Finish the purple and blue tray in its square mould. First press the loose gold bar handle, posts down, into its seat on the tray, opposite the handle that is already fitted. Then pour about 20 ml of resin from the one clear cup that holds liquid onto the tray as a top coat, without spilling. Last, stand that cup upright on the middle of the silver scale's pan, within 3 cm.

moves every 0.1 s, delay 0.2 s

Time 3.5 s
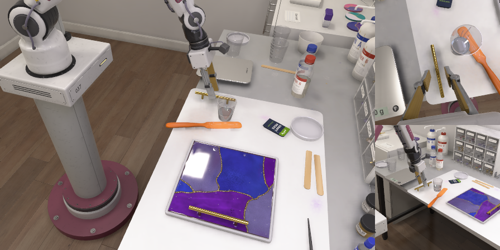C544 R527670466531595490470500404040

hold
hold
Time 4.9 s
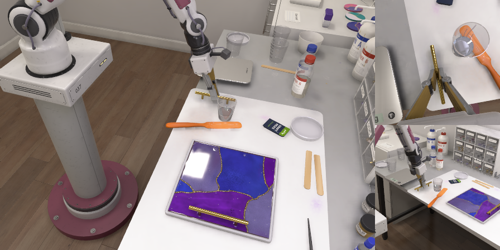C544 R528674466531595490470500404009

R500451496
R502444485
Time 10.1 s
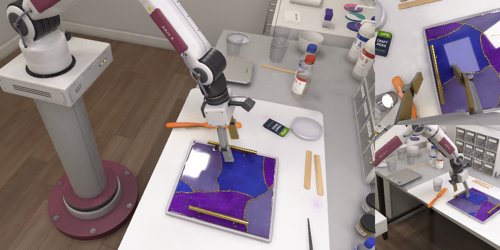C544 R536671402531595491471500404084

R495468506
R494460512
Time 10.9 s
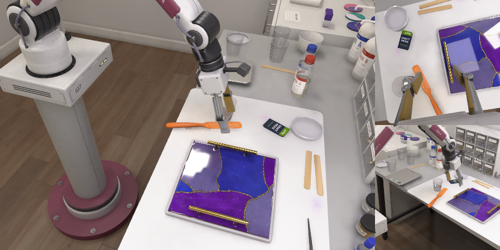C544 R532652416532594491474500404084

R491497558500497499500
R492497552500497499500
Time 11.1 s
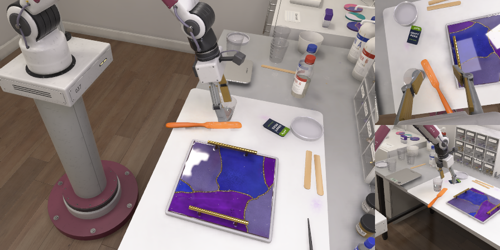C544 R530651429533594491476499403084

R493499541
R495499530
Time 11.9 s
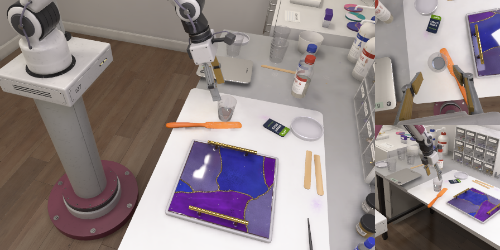C544 R528650446535593492479500402084

R507519497
R512535495
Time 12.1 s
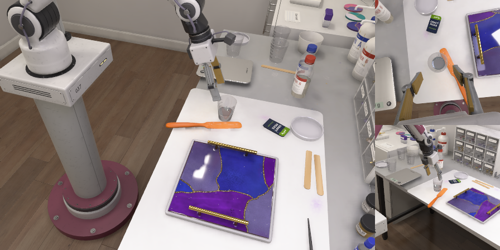C544 R528650446535593492479500402084

R516544494
R516547495
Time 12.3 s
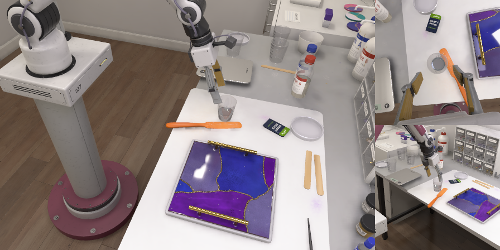C544 R529654446535594492479500402084

R515542496
R512532497
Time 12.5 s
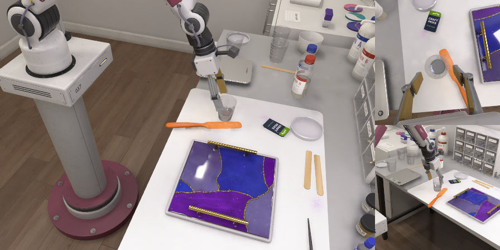C544 R532662445534594493479500402084

R509524498
R505514499
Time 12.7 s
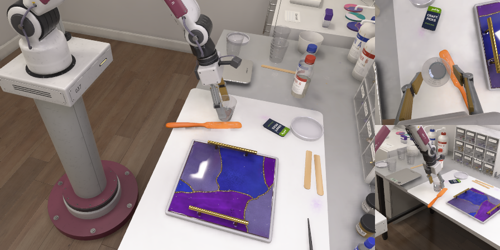C544 R534669444534594493479500402084

hold
R501501500
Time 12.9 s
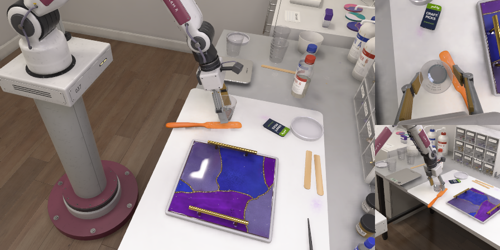C544 R536673444534594493479500402084

hold
hold
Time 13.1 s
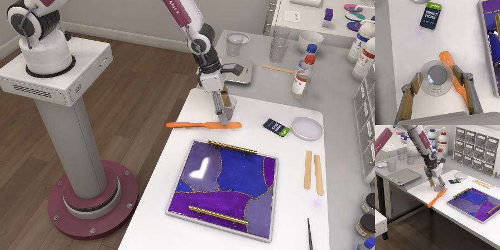C544 R536674444535594492479500402084

R500500500500500500468
hold
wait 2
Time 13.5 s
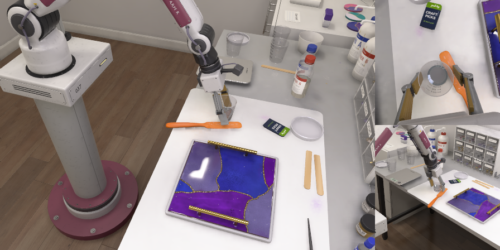C544 R536674444535593492479500402082

hold
hold
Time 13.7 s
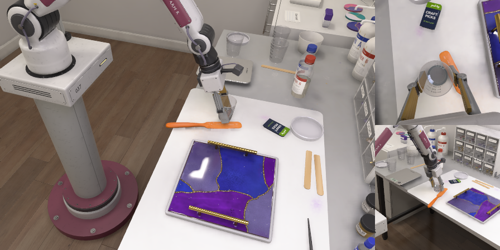C544 R536674444535593492479500402058

hold
hold
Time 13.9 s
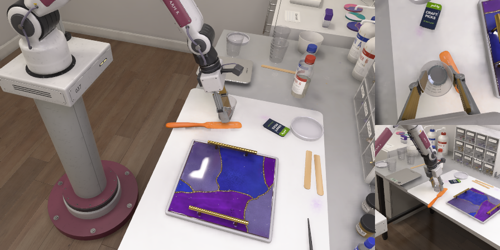C544 R536674444535593492479500402056

R500491500
R500480499
R500464495499499500500
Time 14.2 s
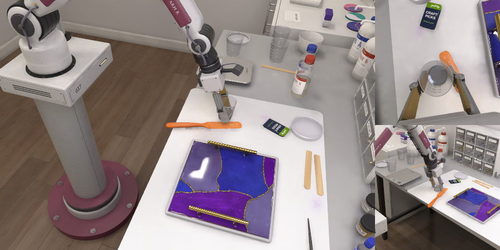C544 R536674444535593492479500402056

R499456487497498500500
R498463469493495501500
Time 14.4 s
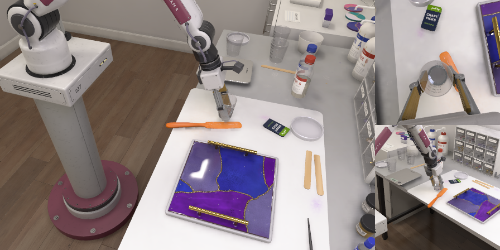C544 R536670444535593492479500402056

R497477452488491503500
R497491440485488504500
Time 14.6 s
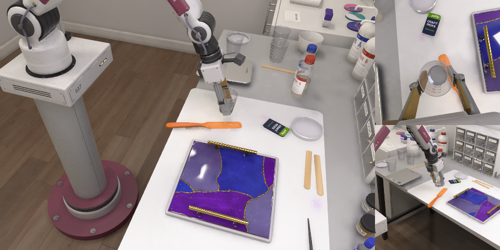C544 R536662441535593491480498402056

R497497438483486504500
R497499440482486505500
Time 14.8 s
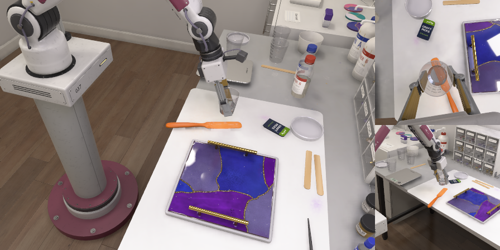C544 R535659430533593485488489401056

R497500443482485505500
R497500445482486506500
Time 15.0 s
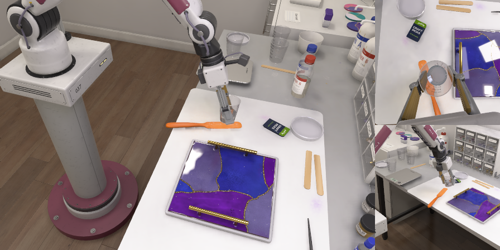C544 R534658420532592479497479402056

R497500447483485506500
R498500448483485507500
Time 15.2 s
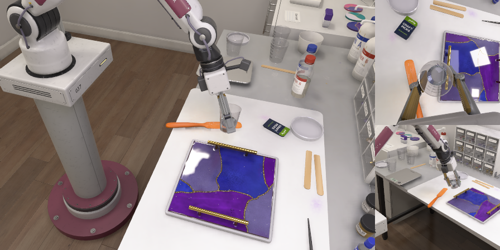C544 R534658410531591473506469405056

R498500449483485507500
R498499450483486507500
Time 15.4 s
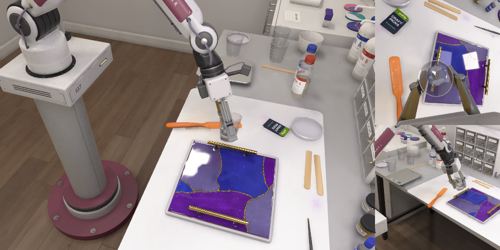C544 R533659403531590468514463408056

R497499451483486508500
R498500452483486508500
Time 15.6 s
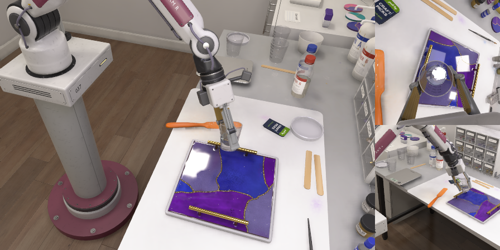C544 R533658395530588462524455414056

R498501452484486509500
R498505453484486509500
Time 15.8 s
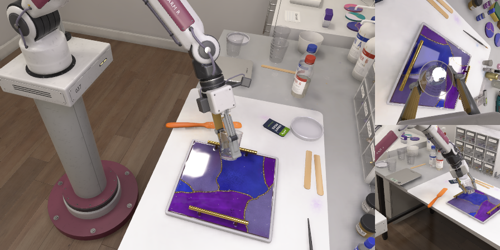C544 R532658386529585456533448421056

R497508454485486510500
R497512457485486510500
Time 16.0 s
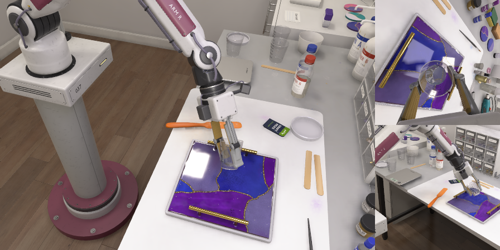C544 R532659378528582451542443429056

R498514461487488510500
R499513470490491508500
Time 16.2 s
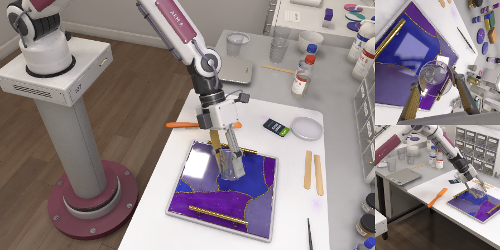C544 R531661368527579445554440440056

R499511478493494506500
R500506488496496503500
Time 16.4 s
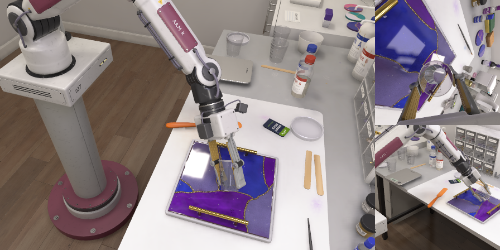C544 R530663364527577443559440447056

hold
hold
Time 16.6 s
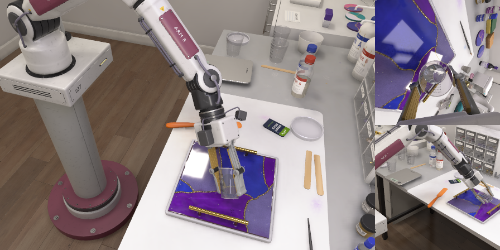C544 R530665360526576441563440451056

hold
hold
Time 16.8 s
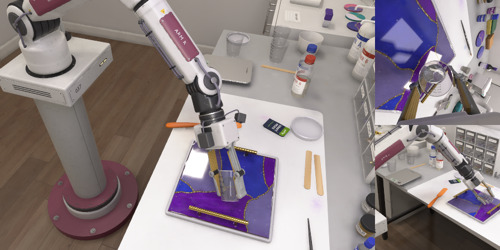C544 R530665359527576440564440452056

hold
hold
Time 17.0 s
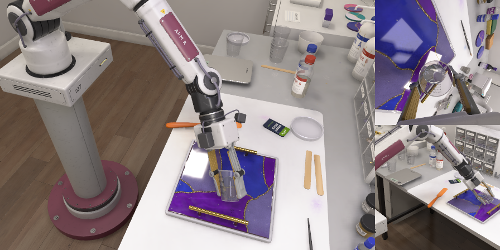C544 R530665359527576440564440452056

hold
R500499500499500500500
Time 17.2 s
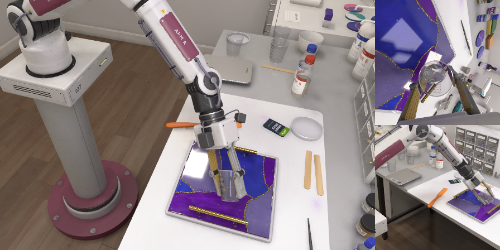C544 R530665359527576440564440452056

R500499500498500500500
R499499500496500499500
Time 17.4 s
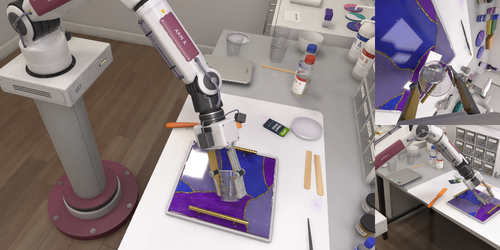C544 R530665359527576440564440452056

R499500500494500500500
R499500500492500500500
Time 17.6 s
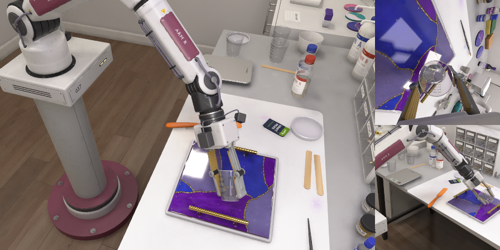C544 R530665359527575439564439453056

R501499501490500500500
R500499501488500500500
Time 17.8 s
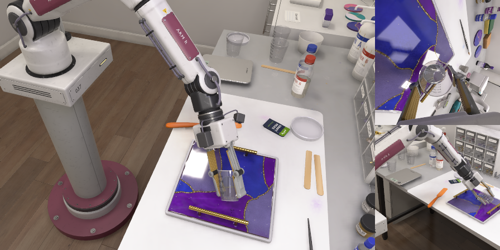C544 R530665359527572436564437456056

R500499501487500500500
R500499501487500500500
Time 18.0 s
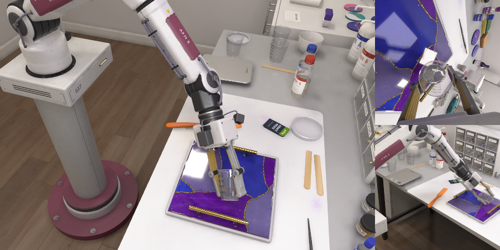C544 R530665359527569433564435459056

R501499501487500499500
R500499501487500499500
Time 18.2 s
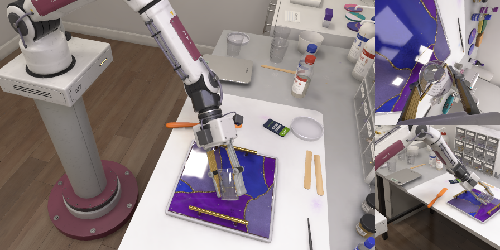C544 R530665360527562426564432465056

R501499501487500499500
R500499502487500500500
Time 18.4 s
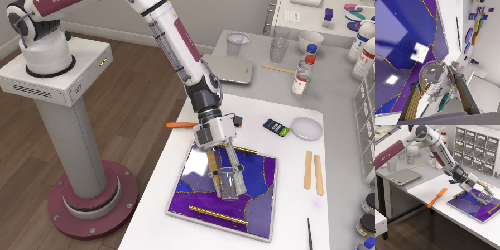C544 R530664360527558423564430469056

R500499501488500500500
R500499501490500500500
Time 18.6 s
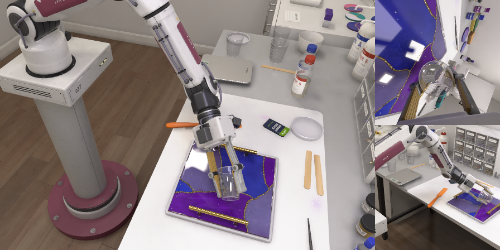C544 R530664360527552419564427475056

R500500501493500500500
R500500501495500500500
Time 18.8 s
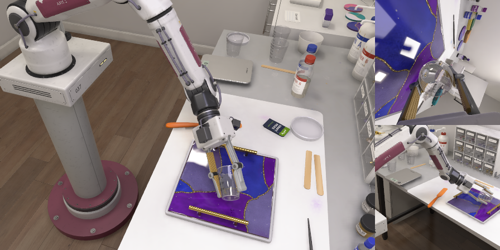C544 R530664360527546415564426480056

hold
R500500500
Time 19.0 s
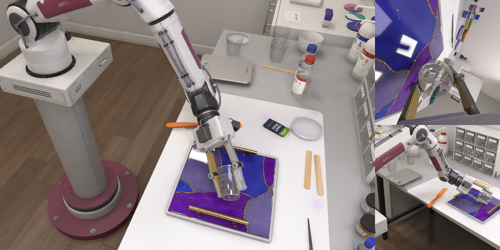C544 R530664360527542414564425483056

hold
hold
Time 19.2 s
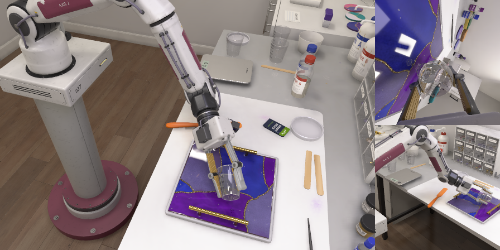C544 R530664360527541413564425484056

hold
hold
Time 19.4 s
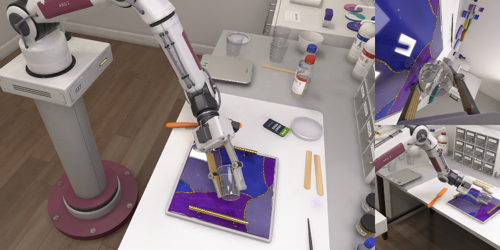C544 R530664360527541413564425484056

hold
hold
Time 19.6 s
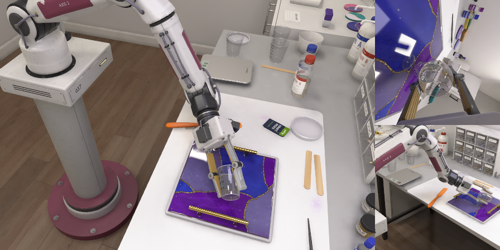C544 R530664360527541413564425484056

hold
hold
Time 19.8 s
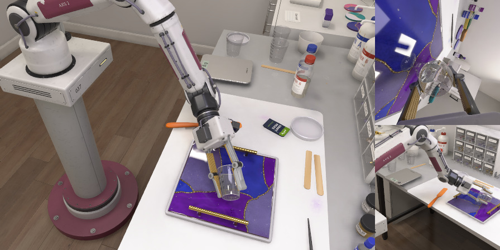C544 R530664360527541413564425484056

hold
hold
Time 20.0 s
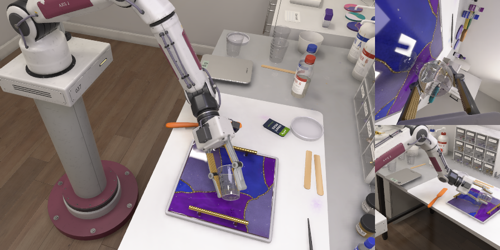C544 R530664360527541413564425484056

hold
hold
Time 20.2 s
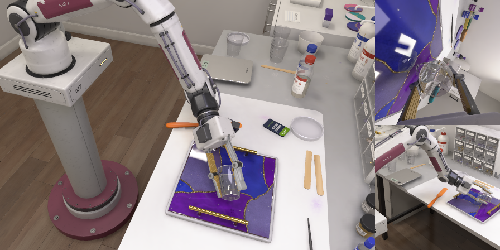C544 R530664360527541413564425484056

hold
hold
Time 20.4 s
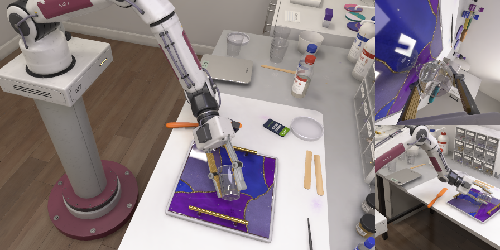C544 R530664360527541413564425484056

hold
hold
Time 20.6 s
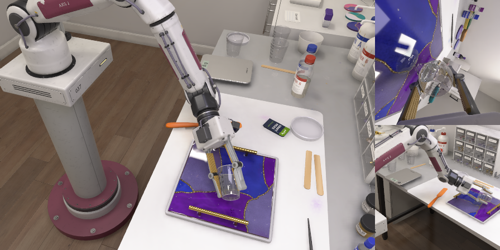C544 R530664360527541413564425484056

hold
hold
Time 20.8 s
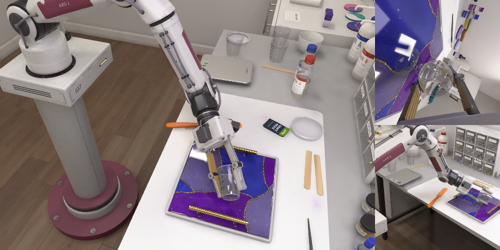C544 R530664360527541413564425484056

hold
hold
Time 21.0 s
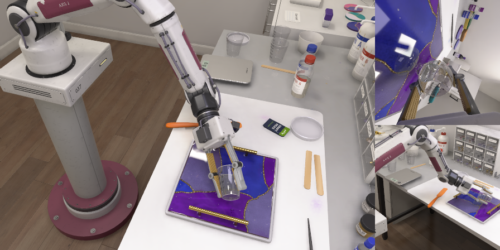C544 R530664360527541413564425484056

hold
hold
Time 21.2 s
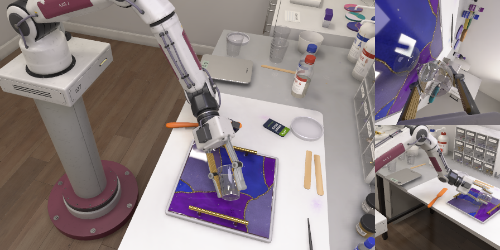C544 R530664360527541413564425484056

hold
hold
